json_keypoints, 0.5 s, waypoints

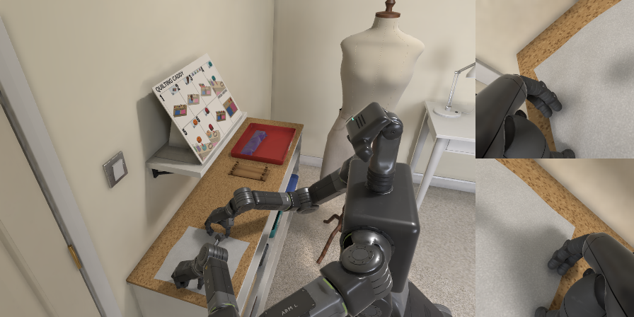R 536 -61 15, 1 0 -100, 100 2 1, 50, tips 15 16 124, 24 80 126, 6 80 125, -10 40 66, -21 39 59. L 538 182 15, 0 -1 -100, -100 -1 0, 50, tips 15 -15 124, 24 -79 125, 6 -79 125, -10 -40 66, -22 -39 59. Base. Camera 132 749 961, 30 -78 -55, -94 -34 -3
{"right": {"points": [534.6, -60.9, 134.8, 500.7, -61.5, 14.5, 570.3, -60.4, 15.0], "thumb": [15.1, 15.5, 124.0], "index": [23.6, 80.1, 125.6], "middle": [6.5, 80.2, 124.9], "ring": [-9.9, 40.3, 66.1], "little": [-20.8, 39.5, 59.4]}, "left": {"points": [537.9, 183.1, 134.7, 503.5, 182.0, 14.6, 573.1, 183.0, 14.8], "thumb": [15.0, -14.5, 124.5], "index": [23.8, -79.0, 125.3], "middle": [6.1, -79.2, 124.9], "ring": [-9.9, -40.3, 65.9], "little": [-21.6, -39.1, 59.4]}, "base": [0.0, 0.0, 0.000]}

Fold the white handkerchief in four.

{"right": {"points": [534.2, -60.8, 131.0, 505.2, -61.6, 10.9, 564.5, -60.7, 11.2], "thumb": [15.0, 19.2, 124.9], "index": [23.6, 72.4, 125.6], "middle": [6.5, 73.1, 125.4], "ring": [-10.0, 40.6, 66.6], "little": [-20.5, 39.5, 59.4]}, "left": {"points": [537.4, 183.4, 130.9, 512.9, 182.6, 10.8, 562.7, 183.3, 10.9], "thumb": [14.9, -19.4, 124.4], "index": [23.8, -72.5, 125.3], "middle": [6.0, -73.4, 125.0], "ring": [-9.9, -40.3, 66.1], "little": [-21.3, -39.1, 58.8]}, "base": [-0.1, 0.0, 0.000]}
